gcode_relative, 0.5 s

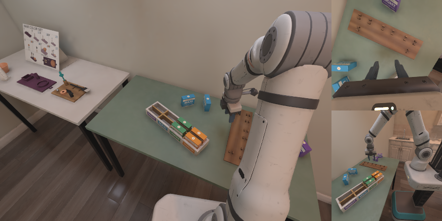R 552 -71 990, 5 -19 -98, -97 -23 0, 45. Base. Camera 2 162 1588, 67 10 -74, 15 -99 0

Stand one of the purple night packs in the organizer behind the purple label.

G91 G1 X12.0 Y-108.2 Z-4.4 A4.2 B1.2 C19.8 S45.1
